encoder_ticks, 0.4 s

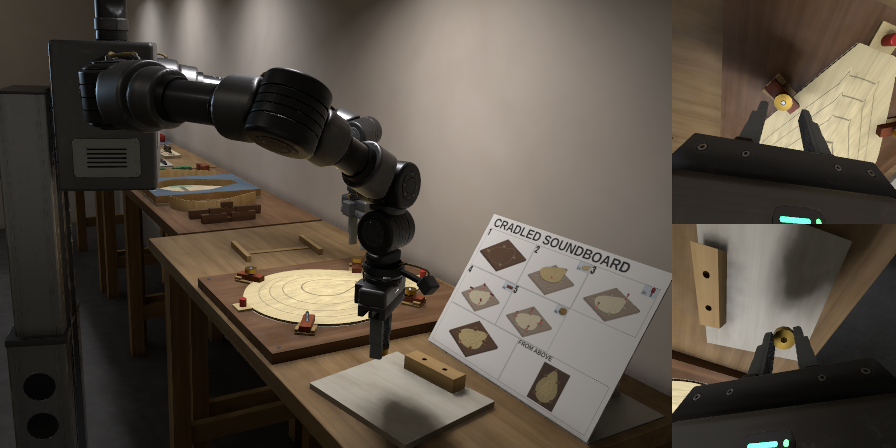R joints 94 53 -123 92 -60 1 -16, 496 -453 102, 0 0 -100, -59 -81 0, 27. L joints 85 9 -108 56 -72 5 -23, 626 158 104, 0 1 -100, 32 -95 0, 44. Torso joints 919. Base. Camera 165 -1447 593, 23 94 -26, 97 -23 4
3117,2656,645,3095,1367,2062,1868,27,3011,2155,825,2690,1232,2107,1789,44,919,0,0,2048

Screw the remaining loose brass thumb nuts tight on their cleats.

3110,2641,658,3154,1361,2032,1725,0,3007,2154,821,2689,1237,2107,1998,44,920,0,0,2048
